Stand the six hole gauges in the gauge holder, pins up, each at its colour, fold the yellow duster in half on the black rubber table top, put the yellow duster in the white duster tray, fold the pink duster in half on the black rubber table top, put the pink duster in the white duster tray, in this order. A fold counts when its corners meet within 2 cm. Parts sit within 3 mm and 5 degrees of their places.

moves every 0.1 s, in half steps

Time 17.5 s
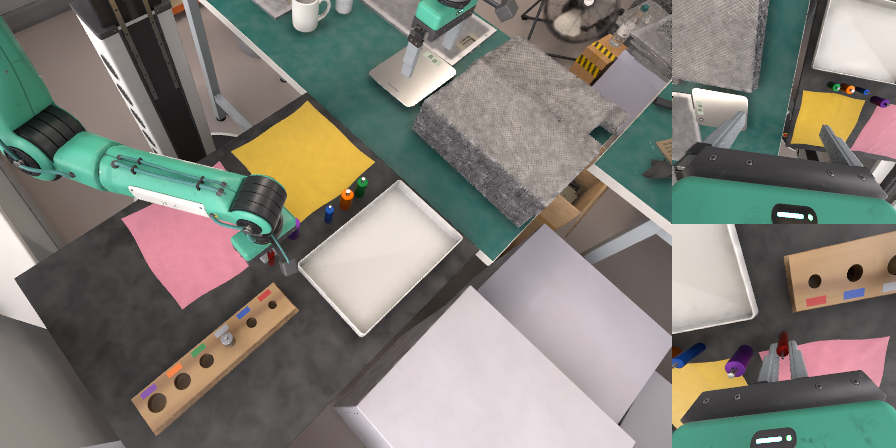C565 R481691322500600499426499432015e392642349 L554634403500600501427500432110e556588495

R509456427
R511482414
R509502424
R505512449
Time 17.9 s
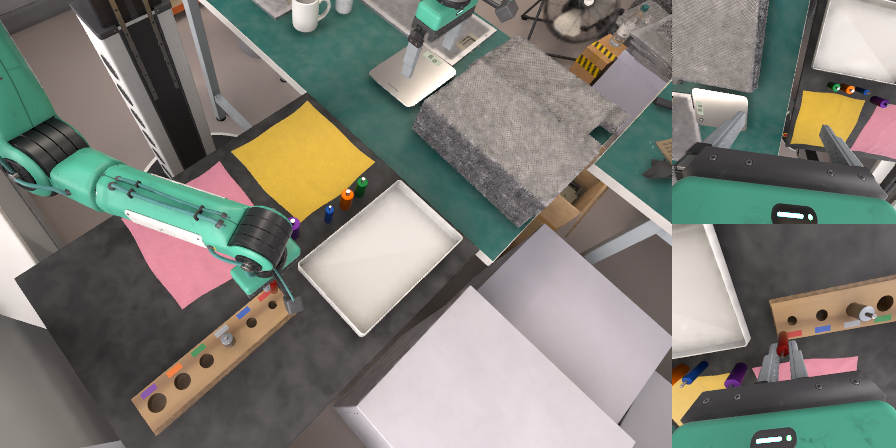C565 R483686305499600500426499432015e398637340 L554634403500600501427500432110e556588495

R501512475
R498506491
hold
hold
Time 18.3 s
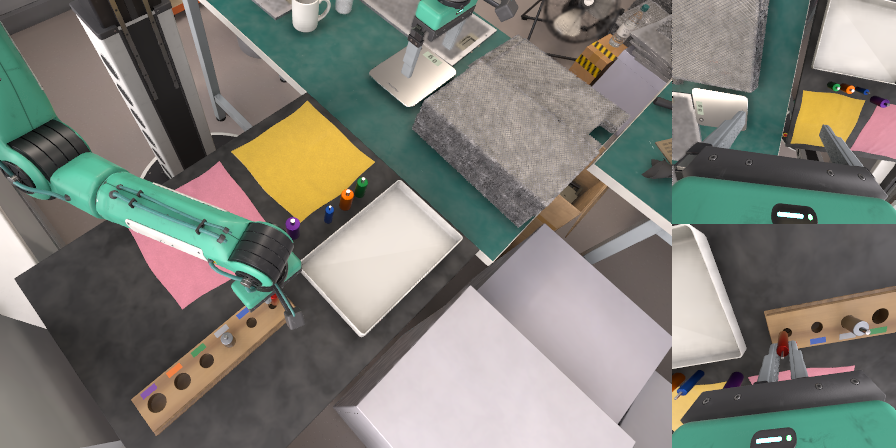C565 R484688301499600500426499432015e398636338 L554634403500600501427500431110e556588495

hold
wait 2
R494498500
R492500497
R490500495
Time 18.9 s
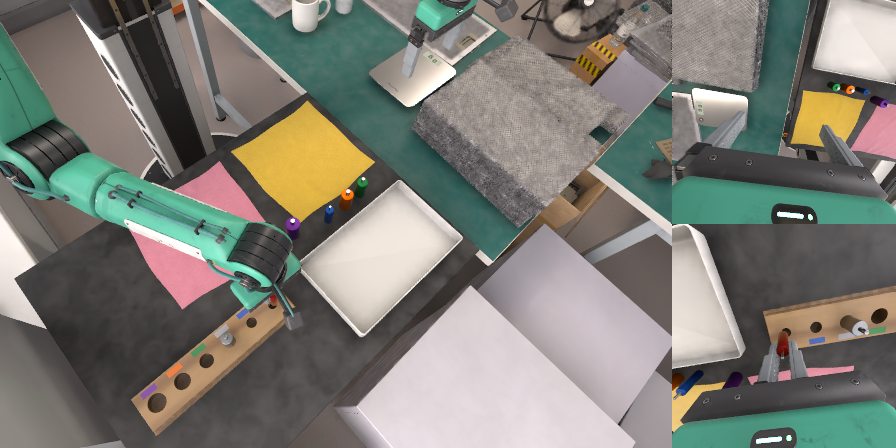C565 R483689301499600500426499432015e398636338 L554634403500600501427500432110e556588495

R492502497
R496506498
R497510500
R499510501
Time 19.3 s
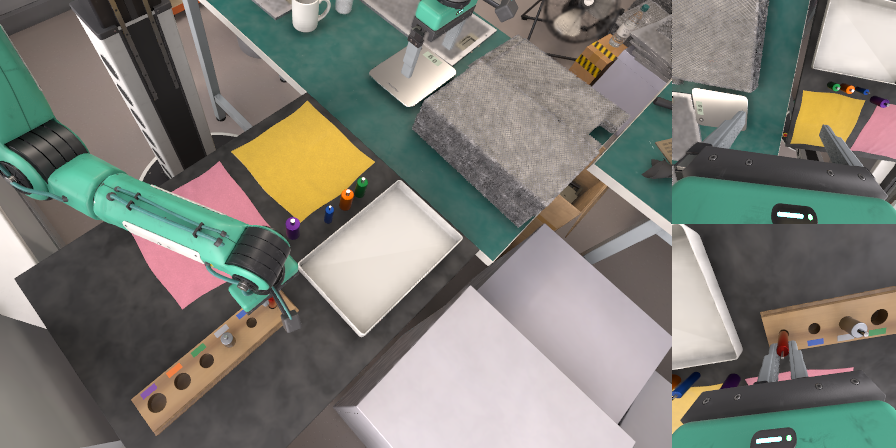C565 R483690300499600500426499432015e398637338 L554634403500600501427500432110e556588495

R497510500
R497510500
R499510501
R499510501
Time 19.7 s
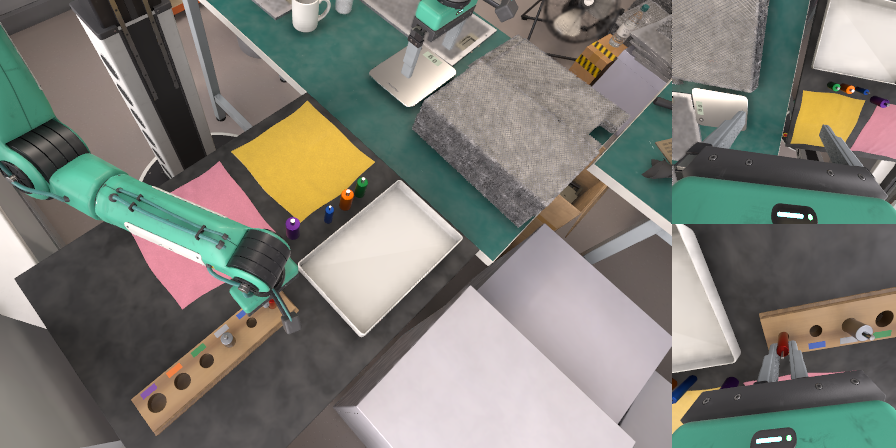C565 R483693300499600500426499432015e398637339 L554634403500600501427500432110e556588495

R499510501
R499510501
R499506501
hold
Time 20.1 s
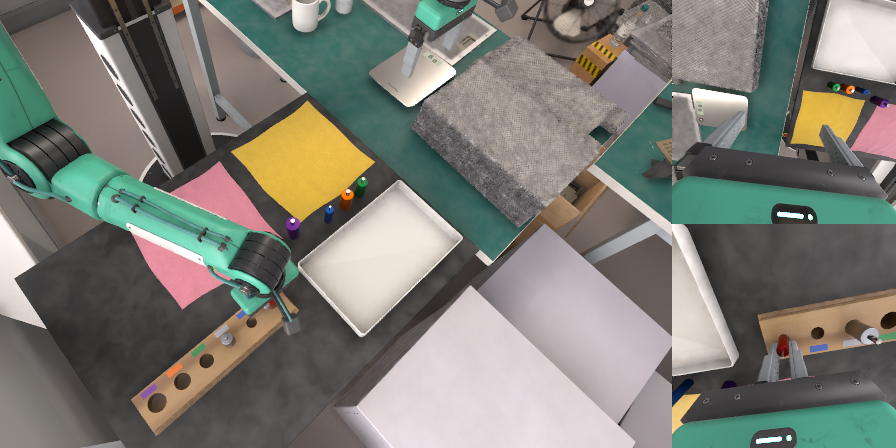C565 R483695300499600500426499432015e398637339 L554634403500600501427500432110e556588495

hold
R499500501500500497540
R499498501500500497540
R497498503500500500540
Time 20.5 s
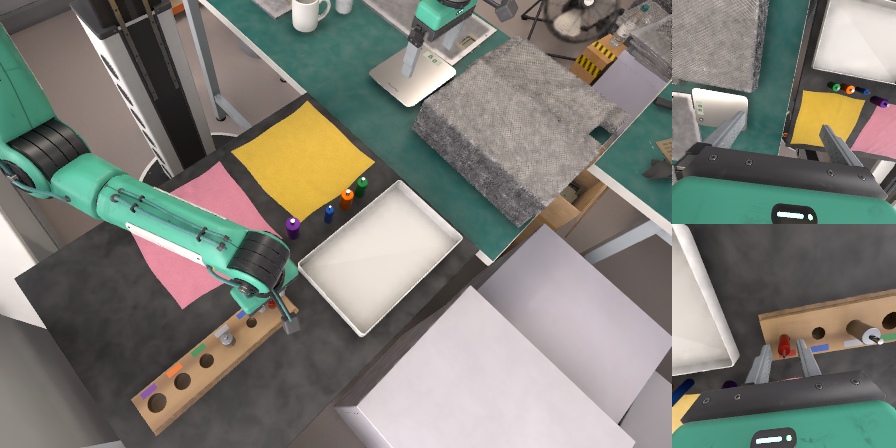C565 R483695301500600500426500432048e398637339 L554634403500600501427500432110e556588495

hold
hold
hold
R496494498
R497478500
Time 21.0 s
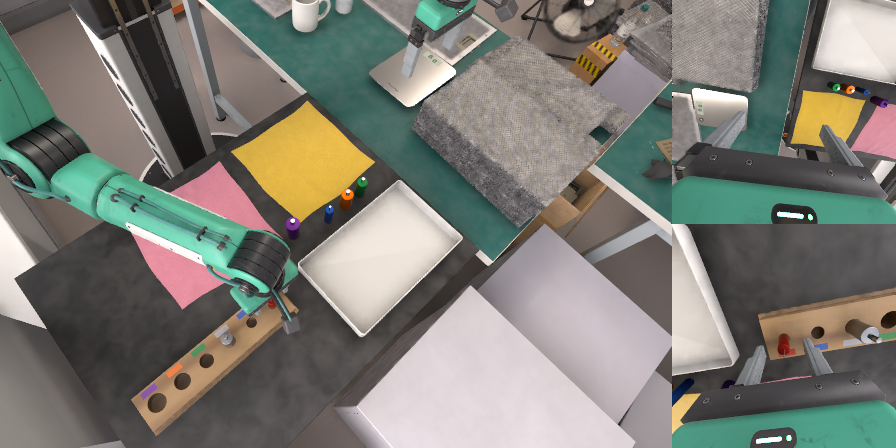C565 R483694301500600500426499432056e398637339 L554634403500600501427500432110e556588495

R498458504
R505440523
R509434546
R515452573
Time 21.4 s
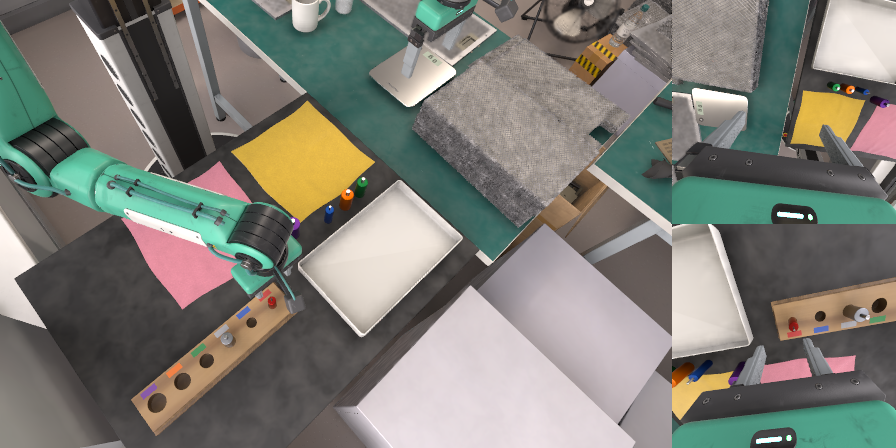C565 R485682308500600499426500432056e398637340 L554634403500600501427500432110e556588495

R520478590e513512532
R523494599
R523500599
R520506593
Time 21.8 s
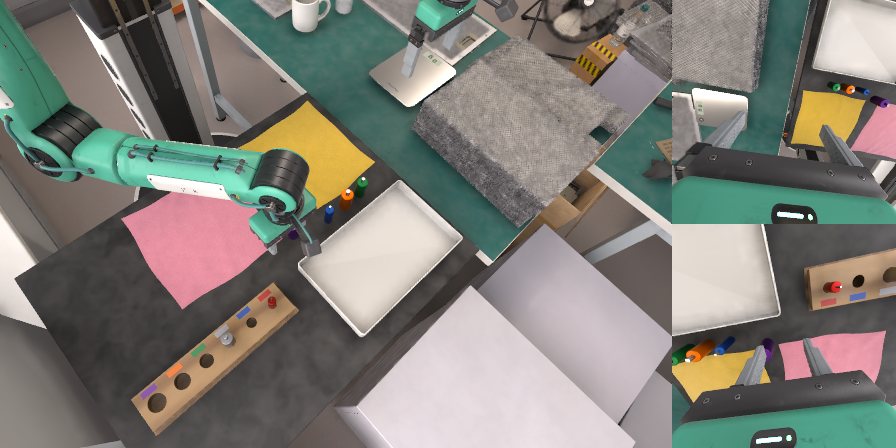C565 R489680326500600499426499432056e400641349 L554634403500600501427500432110e556588495

R519512586
R513518559
R506520533
R499514514
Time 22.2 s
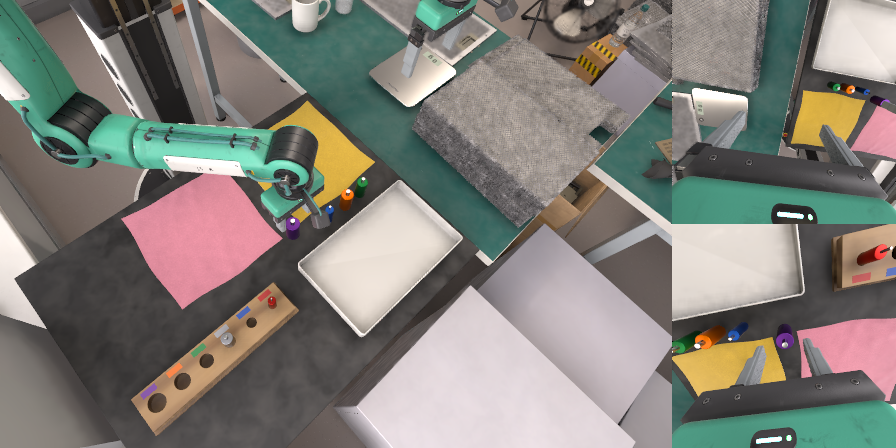C565 R493684340500600499426499432056e402642357 L554634403500600501427500432110e556589495

hold
hold
hold
hold
R491510505
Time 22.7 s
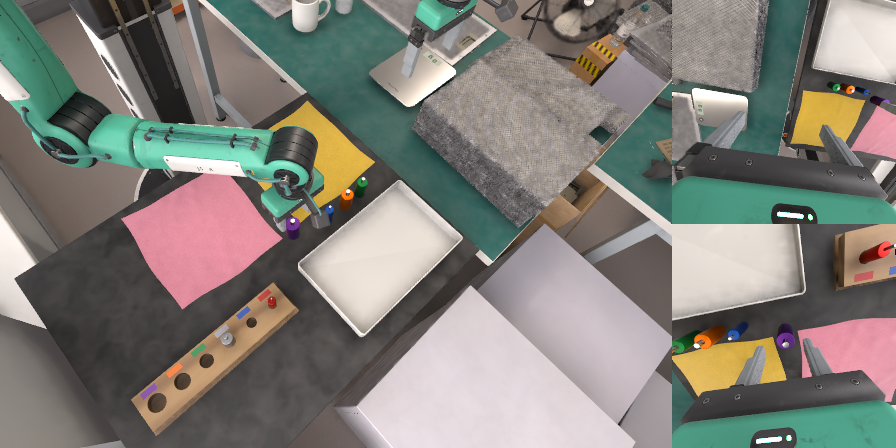C565 R493685340500600499426499432056e402642357 L554634403500600501427500432110e556589495

R484524509
R486540508
R491548502
R496542501
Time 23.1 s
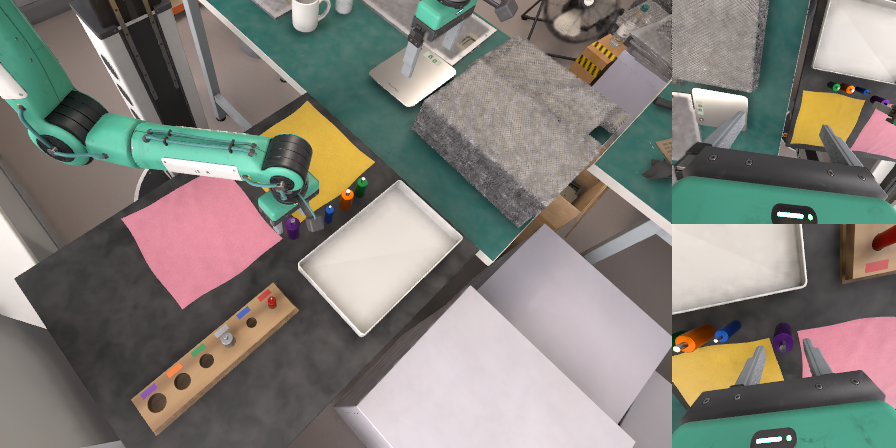C565 R491692342500600499426499432056e399643359 L554634403500600501427500432110e556589495

R497530500
R497514500
R497502500
hold
hold
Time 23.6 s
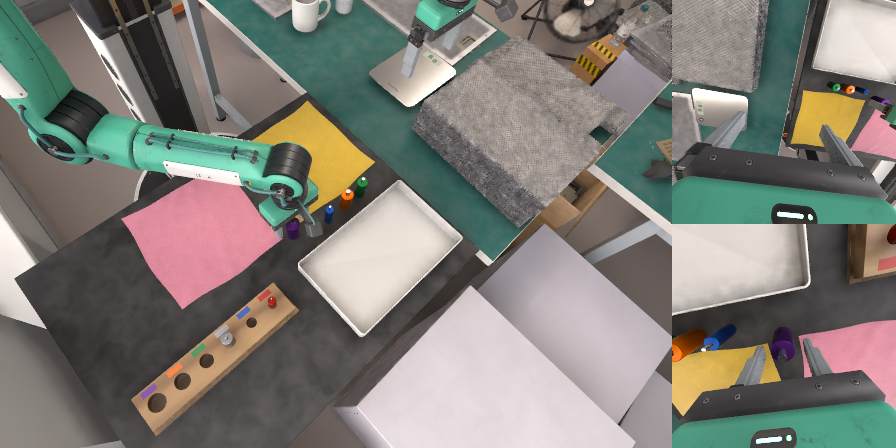C565 R491697342500600499426499432056e399644359 L554634403500600501427500432110e556589495

R497498500501500499460
R497498500501500499460
R497498500500500500460
R499498501500500500467
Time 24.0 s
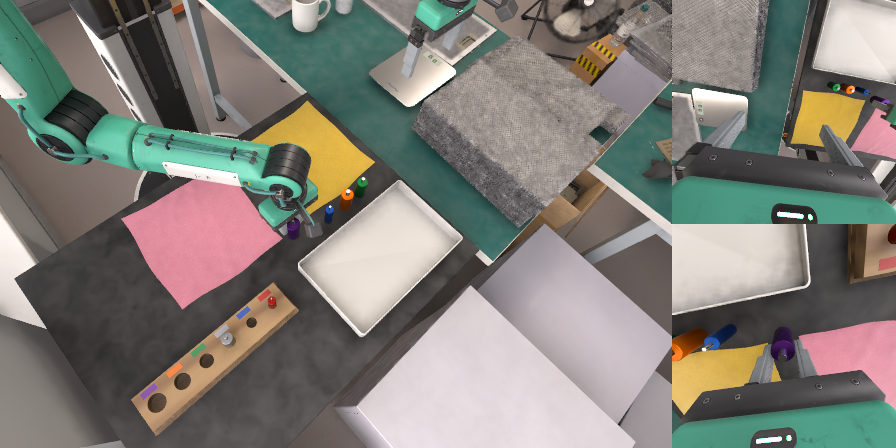C565 R491697342500600500426500432030e399644359 L554634403500600501427500432110e556589495

hold
hold
R497488500
R497470500
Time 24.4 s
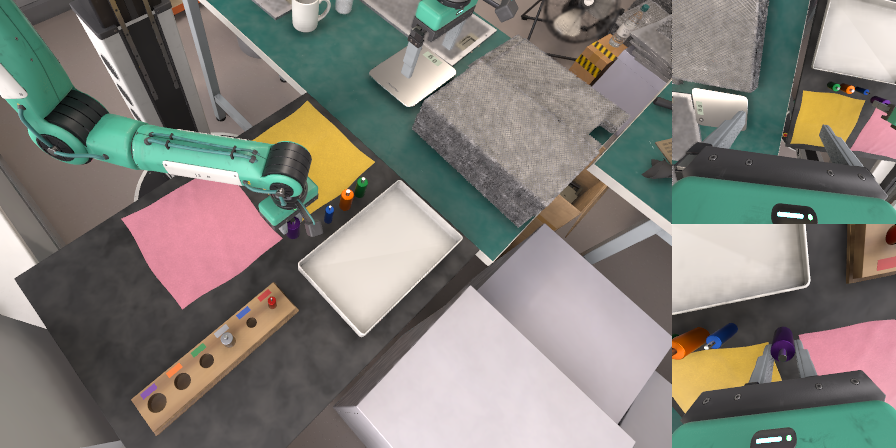C565 R491695342500600500426500432030e399644359 L554634403500600501427500432110e556589495

R491448490
R483430475
R471430456
R457444439500498500500
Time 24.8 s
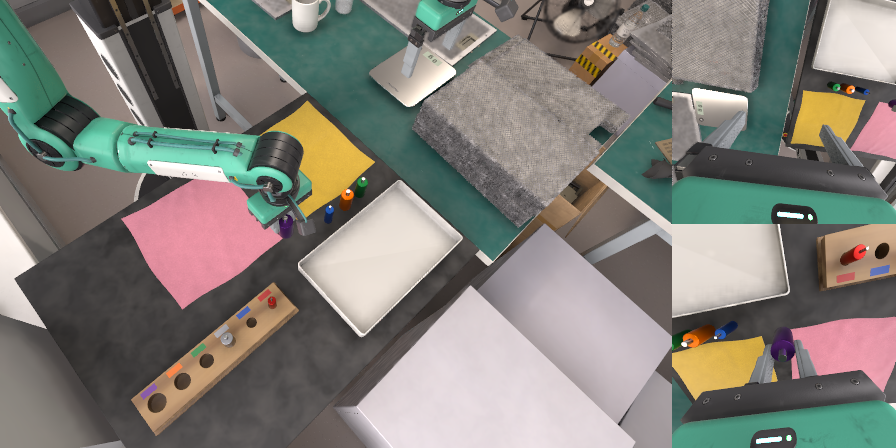C565 R486682335500600500426500432030e397643355 L554634403500600501427500432110e556589495

R448462423
R447478418
R444488418
R444494418
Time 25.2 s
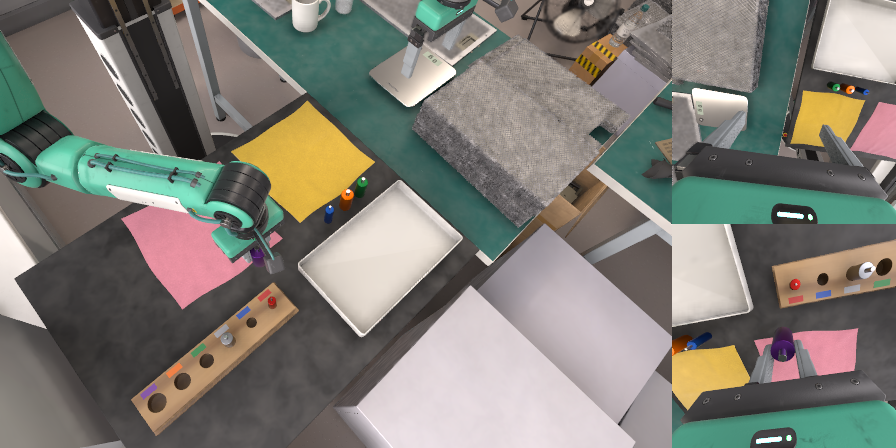C565 R475678317500600500427500432030e389642346 L554634403500600501427500432110e556589495

R445496417e461484454
R444498416
R444498416
R443498417
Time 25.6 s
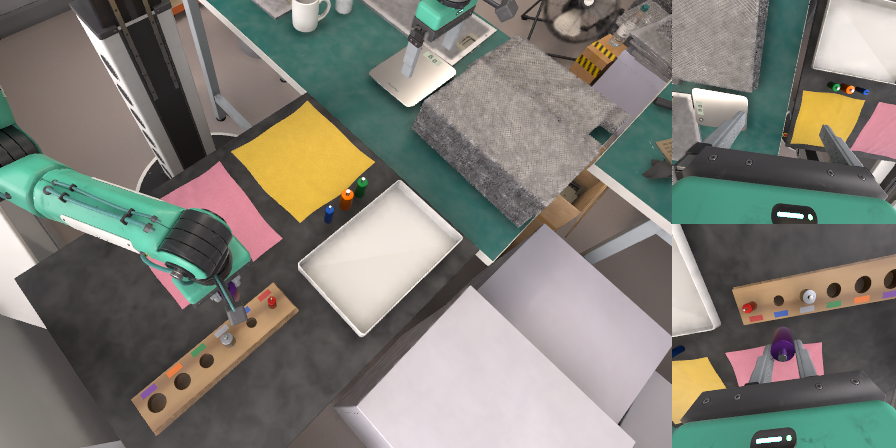C565 R463678298500600500427500432030e380638337 L554634403500600501427500432110e556588495

R443496417
R445496417
R444498416
R444500418
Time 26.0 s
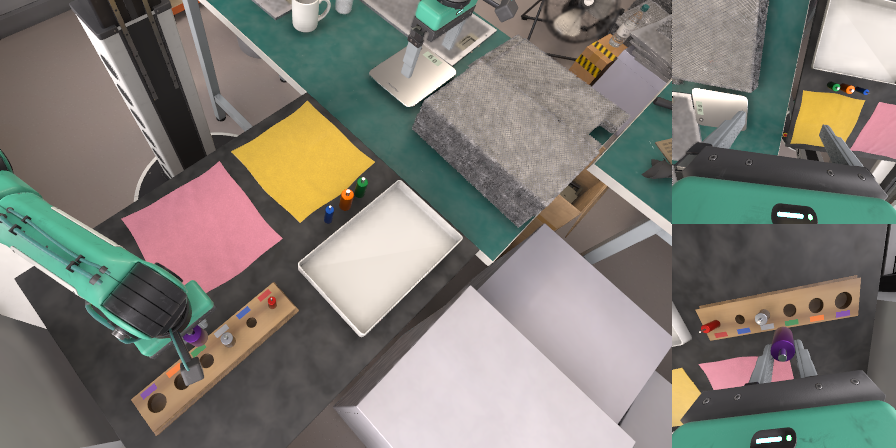C565 R451678280500600501427500432030e373634329 L554634403500600501427500432110e556588495

R444502418
R446506417
R449516424
R455530433
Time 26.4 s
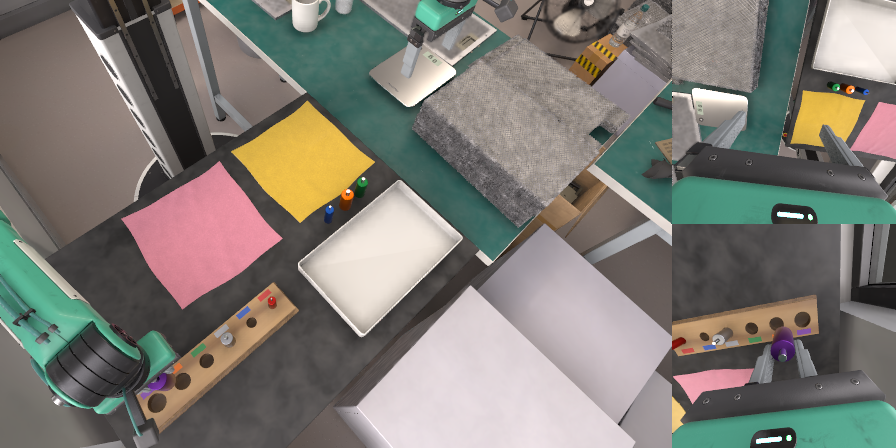C565 R439681262500600501427501432030e369629323 L554634403500600501427500432110e556588495

R467536452
R484534477
R496524496
hold
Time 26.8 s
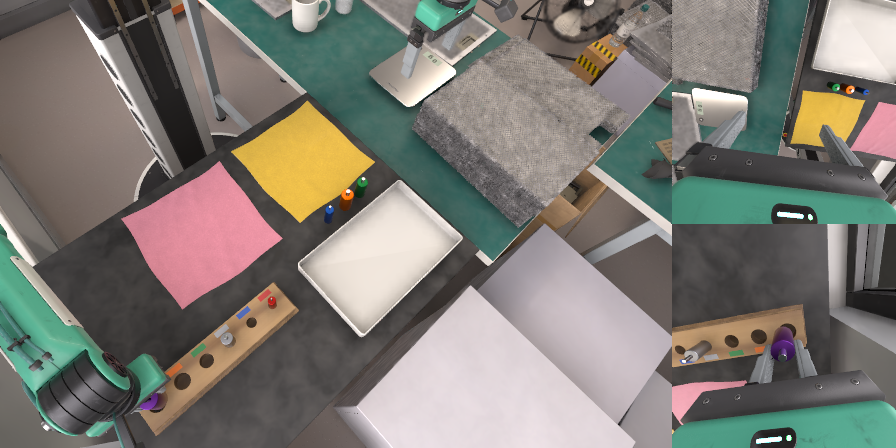C565 R436688257500600501427500432030e369628321 L554634403500600501427500432110e556588495

R498500504
hold
hold
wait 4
R501498501
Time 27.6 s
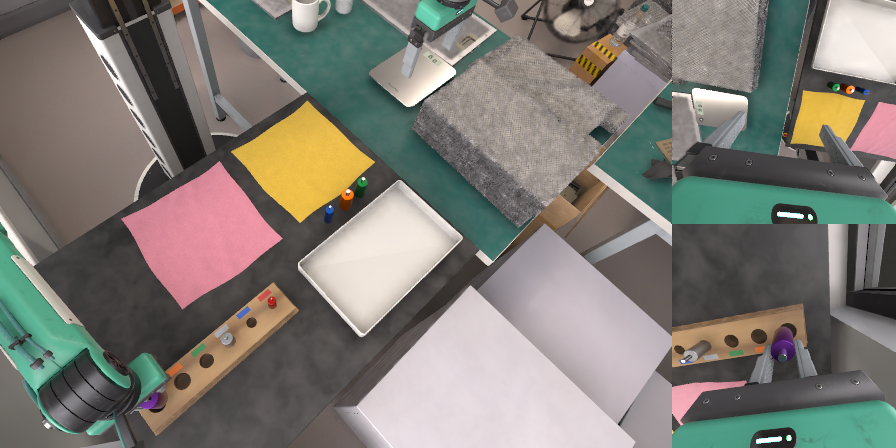C565 R436688257500600500427500432030e369628321 L554634403500600501427500432110e556588495

hold
hold
hold
R496498498
R493500498
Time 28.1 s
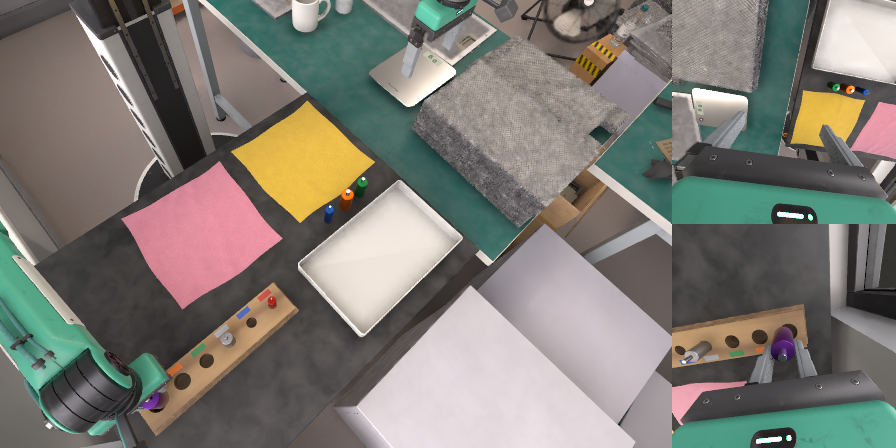C565 R437689257500600500427500432030e369628321 L554634403500600501427500432110e556588495

R492500497
R492502497
R494504497
R496506498
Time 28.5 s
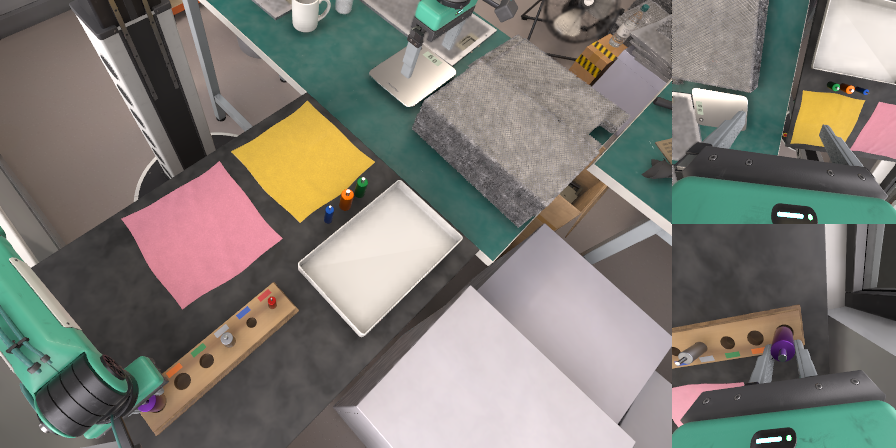C565 R435690256500600500427500432030e369628321 L554634403500600501427500432110e556588495

R499508501
R499510501
R499508501
R499508501
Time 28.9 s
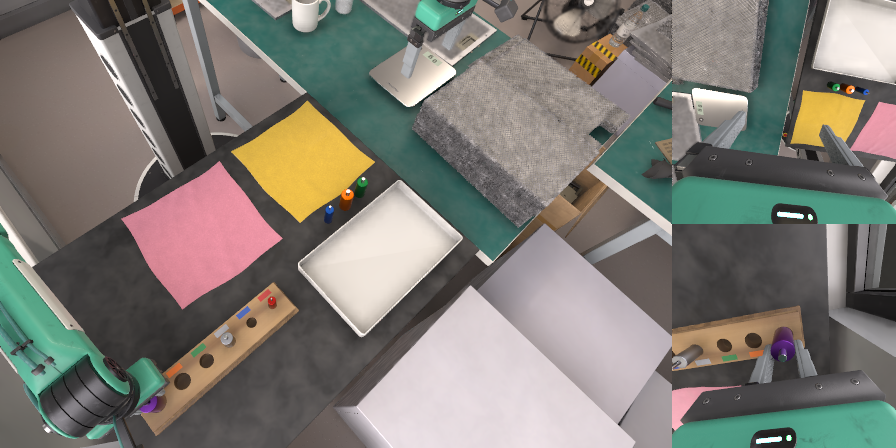C565 R435692256500600500427500432030e369628321 L554634403500600501427500432110e556588495

R499510501
R499510501
R499508501
R499508501
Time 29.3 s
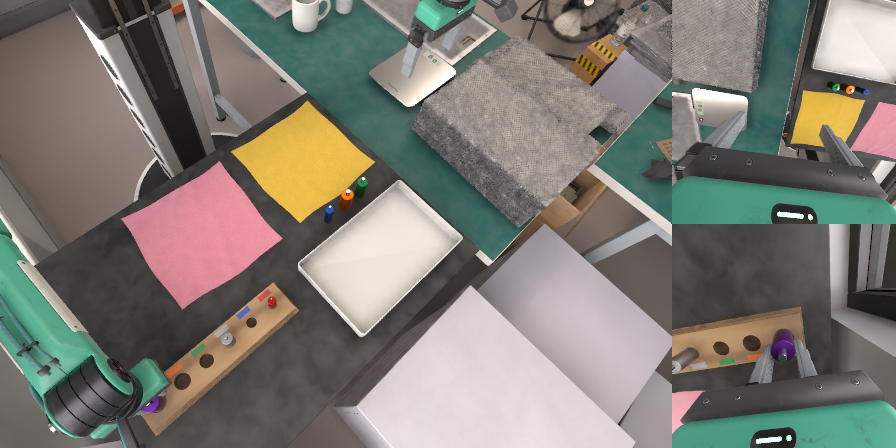C565 R435695256500600500427500432030e370629322 L554634403500600501427500432110e556588495

R499506501
hold
hold
R499498501501500499526
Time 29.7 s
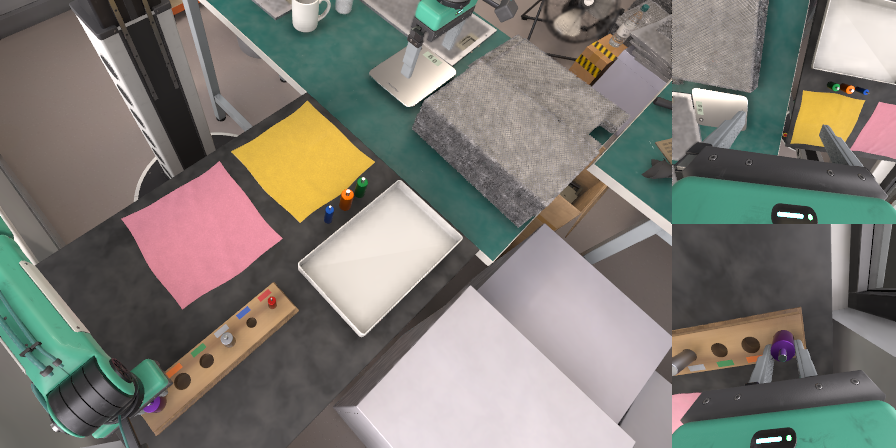C565 R435696256500600501427500432030e370629322 L554634403500600501427500432110e556588495

hold
hold
hold
R499494501
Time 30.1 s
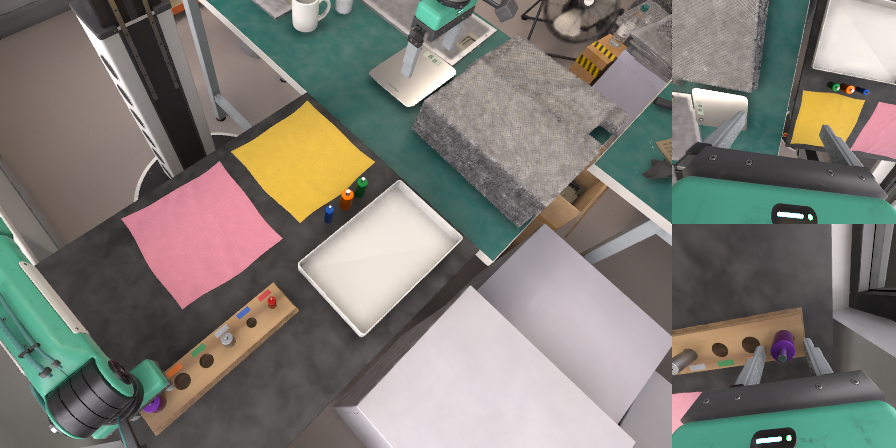C565 R435696256500600501427501432056e370629322 L554634403500600501427500432110e556588495

R499478501
R501458504
R512438519500504500500
R525430536500508500500
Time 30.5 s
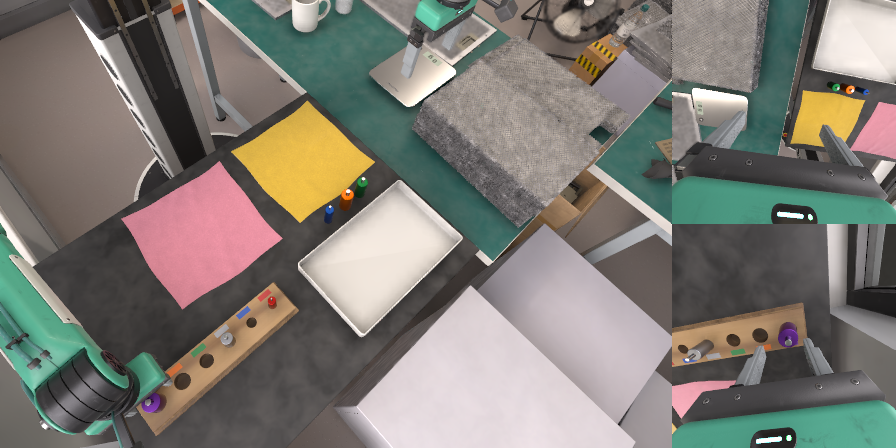C565 R437685259500600501425501433056e369628321 L554634403500600501427500432110e556588495

R543448556500508500500
R558476572500508500500
R566492581500510500500
R566498581500510500500
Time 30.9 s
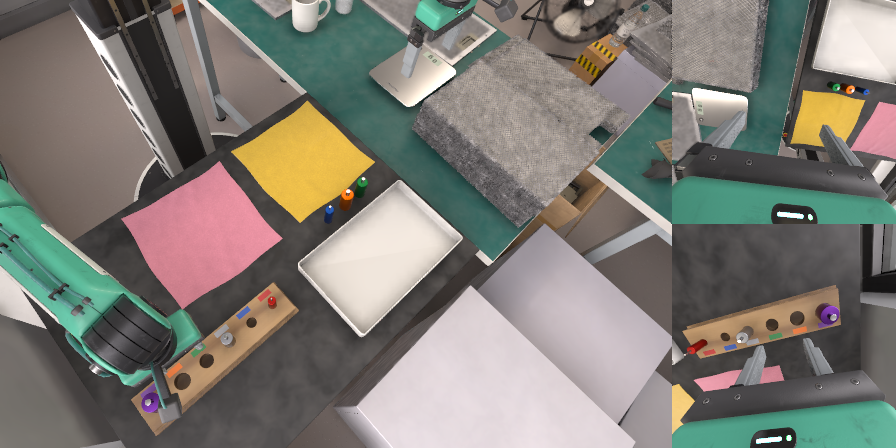C565 R450680274500600500421500439056e373632327 L554634403500600501427500432110e556588495

R563498581500510500500
R564500582501510499500
R564500582501510499500
R563500581500510500500
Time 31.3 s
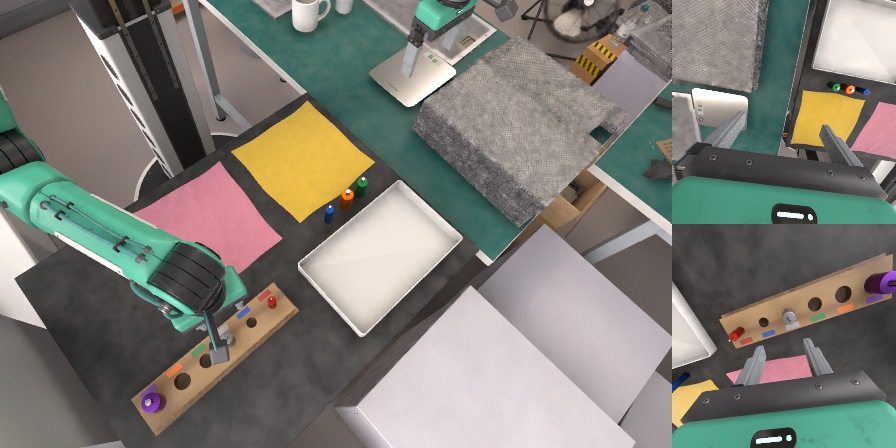C565 R465680292501600500416501445056e382637335 L554634403500600501427500432110e556588495

R562498579500510500500
R564498582500510500500
R566500581500508500500
R565500579501508499500
